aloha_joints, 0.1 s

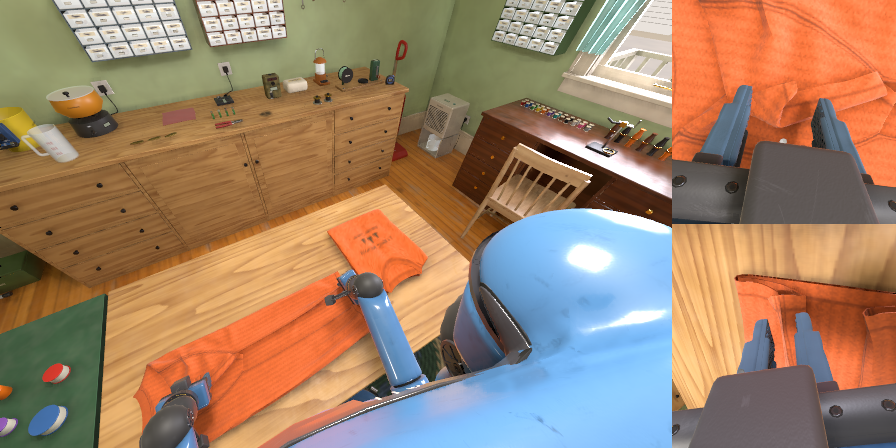R joints 8 -18 122 4 -74 72, 424 -248 58, 51 0 -86, -85 -17 -50, 21. L joints 2 -30 131 -4 -69 -4, 364 239 68, 53 8 -85, -1 -99 -10, 53. Torso joints 698. Base. Head -29 49. Camera 92 -36 826, 58 -32 -75, -48 -88 0
[0.027, -0.518, 2.278, -0.072, -1.208, -0.063, 0.57, 0.143, -0.321, 2.131, 0.078, -1.288, 1.251, 0.23, 0.698, 0.000, 0.000, 0.000, -0.500, 0.849]

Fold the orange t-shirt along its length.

[0.020, -0.477, 2.283, -0.055, -1.299, -0.047, 0.57, 0.134, -0.299, 2.135, 0.060, -1.354, 1.261, 0.20, 0.698, 0.000, 0.000, 0.000, -0.501, 0.849]
